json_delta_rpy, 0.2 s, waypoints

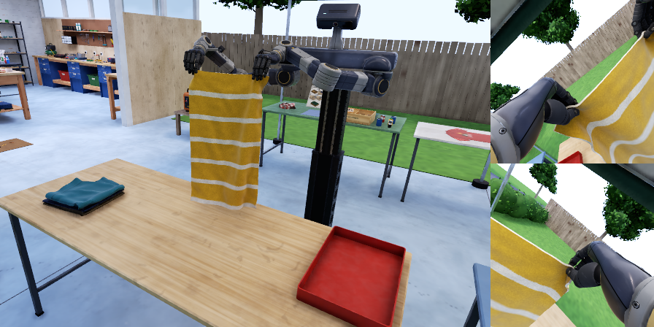R 480 -495 1478, 50 22 -84, 77 34 55, 0, tips 19 48 121, 20 59 125, 4 45 124, -12 47 122, -28 49 109. L 403 -232 1473, 54 -6 -84, -84 10 -54, 0, tips 15 -40 125, 22 -51 126, 3 -48 125, -13 -47 122, -28 -49 109. Base. Camera 1627 415 1627, -81 -45 -37, -50 87 4

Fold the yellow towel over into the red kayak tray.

{"right": {"position": {"x": 0.2, "y": 1.3, "z": 0.4}, "rotation": {"roll": -0.2, "pitch": 0.0, "yaw": -0.1}, "thumb": {"thumb_x": 3.2, "thumb_y": 32.6, "thumb_z": -22.1}, "index": {"index_x": 0.2, "index_y": -23.6, "index_z": -10.6}, "middle": {"middle_x": 1.7, "middle_y": -9.6, "middle_z": -5.9}, "ring": {"ring_x": 0.0, "ring_y": 0.9, "ring_z": 0.0}}, "left": {"position": {"x": 0.1, "y": 1.1, "z": 0.2}, "rotation": {"roll": -0.2, "pitch": 0.0, "yaw": -0.1}, "thumb": {"thumb_x": 6.4, "thumb_y": -44.3, "thumb_z": -27.5}, "index": {"index_x": -4.8, "index_y": 27.3, "index_z": -15.1}, "middle": {"middle_x": 2.9, "middle_y": 12.8, "middle_z": -7.3}, "ring": {"ring_x": 0.0, "ring_y": -0.5, "ring_z": 0.0}, "little": {"little_x": 0.0, "little_y": -0.5, "little_z": 0.0}}, "base": {"forward": 0.0, "left": -0.4, "turn_left": 0.0}}
